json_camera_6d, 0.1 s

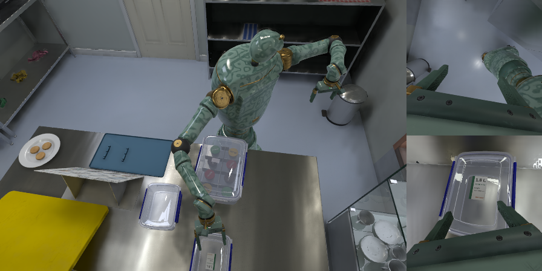R 38 471 1019, 17 94 29, -98 19 -5, 98. L 679 -211 1347, 6 57 82, -99 14 -3, 110. Base. Camera 1204, -7 -57 -82
{"right": {"position": [0.038, 0.471, 1.019], "rotation": [0.102, 0.280, -0.954, -0.981, 0.189, -0.050], "gripper": 0.098}, "left": {"position": [0.679, -0.211, 1.347], "rotation": [0.137, 0.806, -0.575, -0.989, 0.145, -0.032], "gripper": 0.110}, "base": [0.000, 0.000, 0.000]}

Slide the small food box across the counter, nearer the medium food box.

{"right": {"position": [0.035, 0.479, 1.027], "rotation": [0.099, 0.294, -0.951, -0.982, 0.185, -0.045], "gripper": 0.098}, "left": {"position": [0.678, -0.209, 1.346], "rotation": [0.137, 0.809, -0.572, -0.989, 0.145, -0.032], "gripper": 0.110}, "base": [0.000, 0.000, 0.000]}
